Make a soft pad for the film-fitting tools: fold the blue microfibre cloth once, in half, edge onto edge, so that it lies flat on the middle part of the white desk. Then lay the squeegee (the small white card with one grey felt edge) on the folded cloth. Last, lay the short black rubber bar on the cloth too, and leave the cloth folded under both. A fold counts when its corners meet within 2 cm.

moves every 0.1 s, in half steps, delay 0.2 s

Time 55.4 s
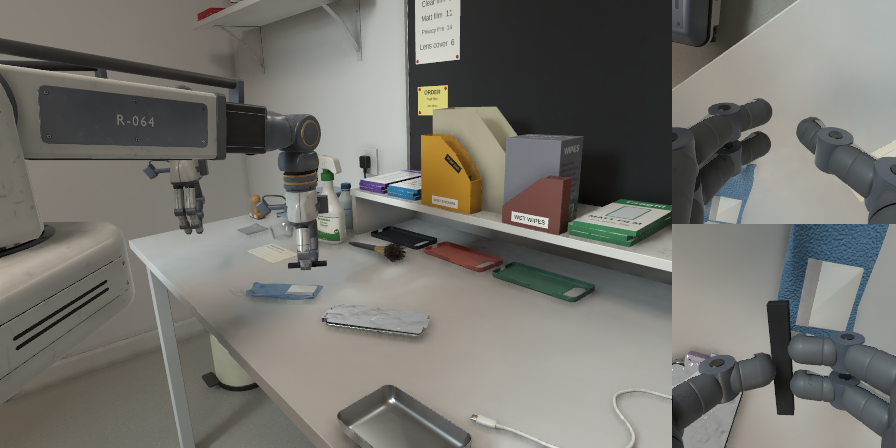C516 R479576452501600499497501600007t500487629i512511631m488511630e466511431 L422561481501600502499498600015t500517646i512485647m488484647e405499460

R428538540499470502500
R451564525502474501500
R476564512502484501500
R492550503
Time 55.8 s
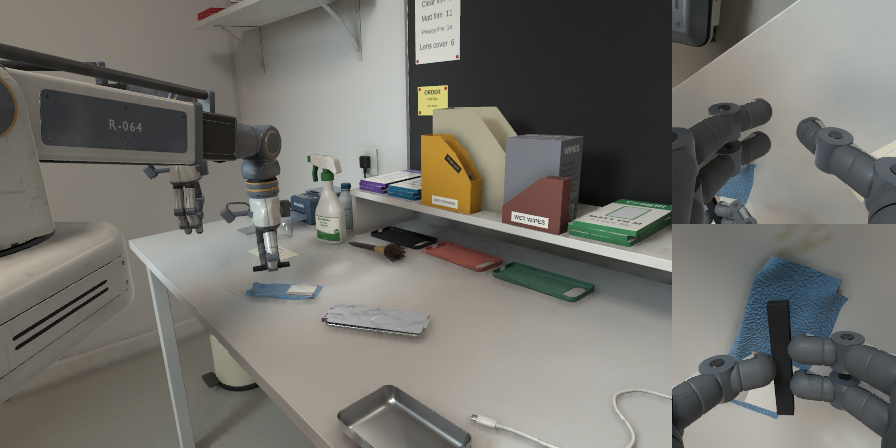C516 R462582462501600499473501596007t500487629i512511631m488511630e452514440 L422561481501600502499498600015t500517646i512485647m488484647e405499460

R500526500
R501506498
hold
R499498497
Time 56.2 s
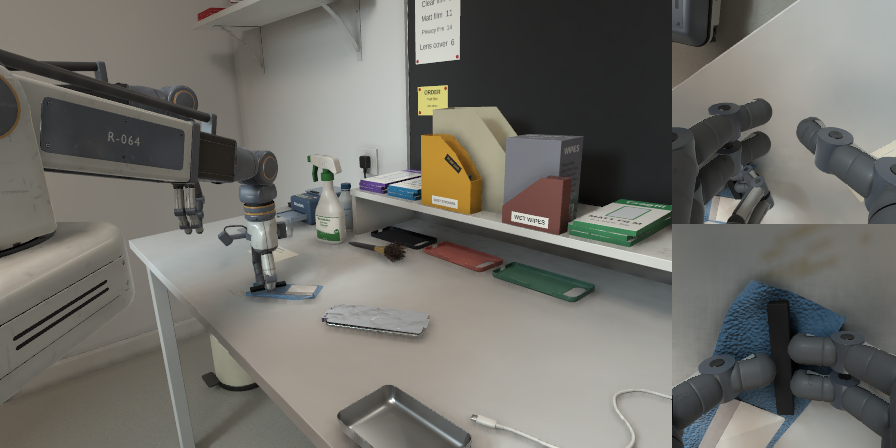C516 R460592463500600500469500595007t500487629i512511631m488511630e449524442 L422561481501600502499498600015t500517646i512485647m488484647e405499460

Rm500497499
Rt500501499i500500499m500500499
Rt500496500i500505500m500505500
Rt500493500i500509500m500509500
Rt500492500i500509500m500509500
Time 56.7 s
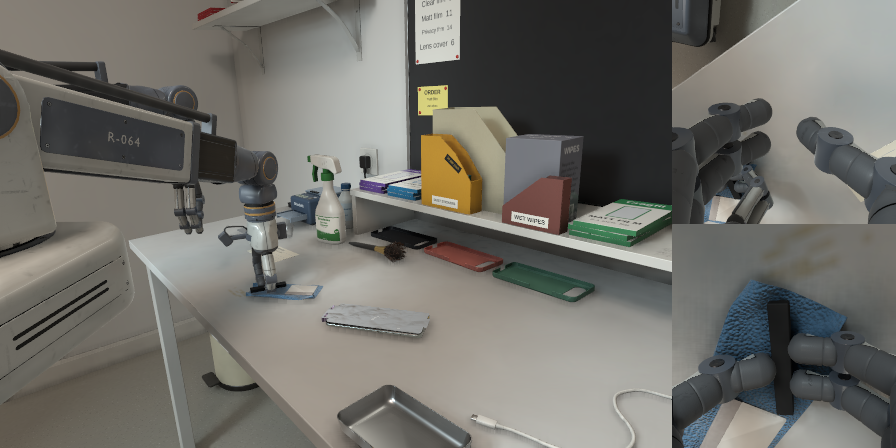C516 R460592463500600500469500595007t500487630i512511631m488511630e450524441 L422561481501600502499498600015t500517646i512485647m488484647e405499460

Rt500495500m500506500
Ri500503500
hold
hold
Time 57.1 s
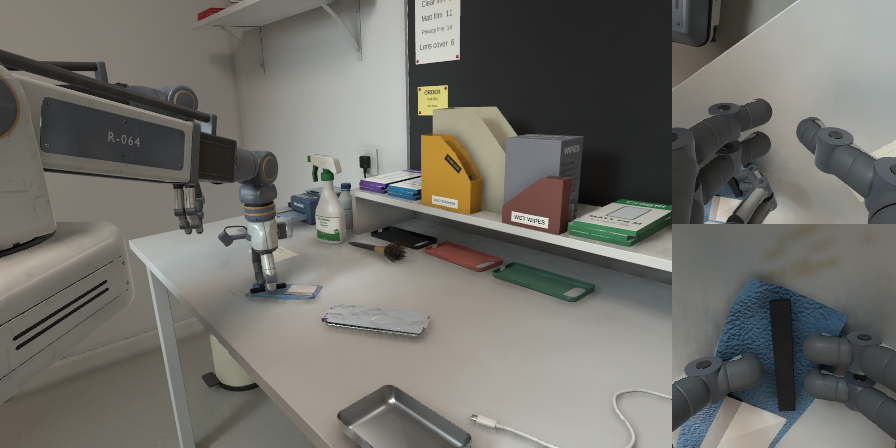C516 R460592463500600500469500595023t500479629i512519630m488519630e450524441 L422561481501600502499498600015t500517646i512485647m488484647e405499460

hold
R498486499
R498472499
R498458499
R499448497
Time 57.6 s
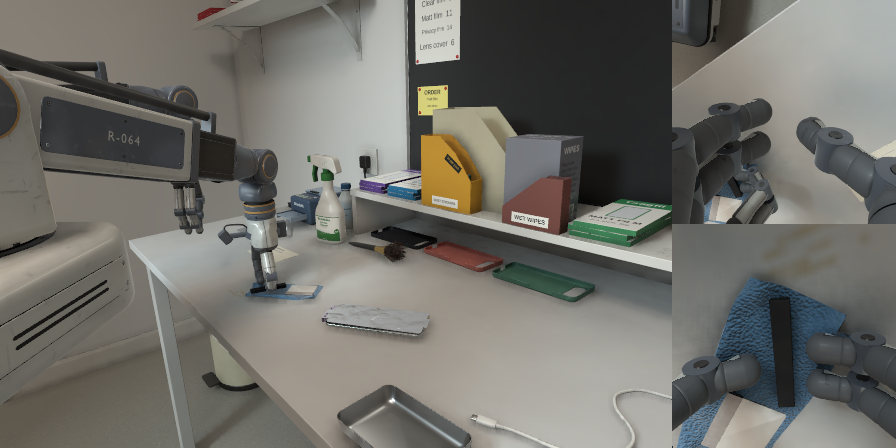C516 R460590463500600500469500595024t500479629i512520630m488520630e450523441 L422561481501600502499498600015t500517646i512485647m488484647e405499460

R499436497
R498428495
R495422491
R493418486
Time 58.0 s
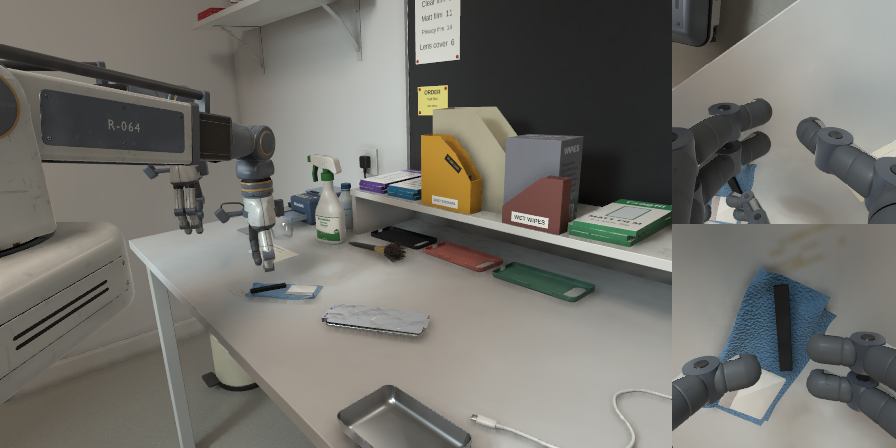C516 R460578463500600500469500595024t500479629i512520630m488520630e449514441 L422561481501600502499498600015t500517646i512485647m488484647e405499460

R492428484
R492444484
R494468489
hold
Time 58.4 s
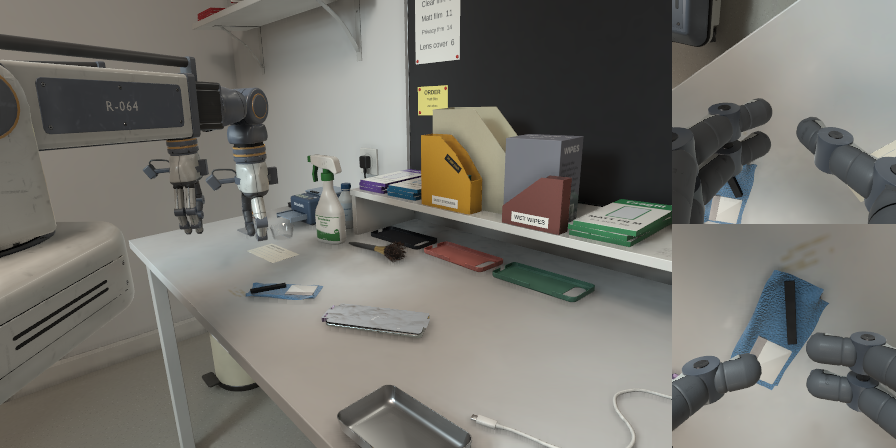C516 R459563460500600500469500595024t500479629i512520630m488520630e448501438 L422561481501600502499498600015t500517646i512485647m488484647e405499460

hold
R500498500
hold
hold
